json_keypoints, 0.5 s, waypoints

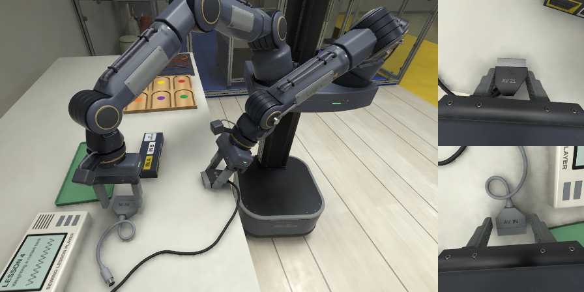R 555 -598 838, 14 0 -99, 0 -100 0, 65. L 463 -384 817, 14 -51 -85, -97 -25 0, 51. Camera 890 -399 1284, -76 5 -64, 4 100 2
{"right": {"points": [538.1, -597.9, 957.0, 554.6, -555.4, 838.2, 554.6, -640.5, 838.2]}, "left": {"points": [446.6, -322.6, 919.2, 428.6, -392.8, 817.2, 497.3, -375.0, 817.5]}}

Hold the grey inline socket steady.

{"right": {"points": [540.9, -597.9, 935.5, 556.8, -575.2, 816.6, 557.0, -620.3, 816.6]}, "left": {"points": [446.4, -322.5, 919.4, 433.4, -391.6, 817.4, 492.5, -375.9, 817.6]}}
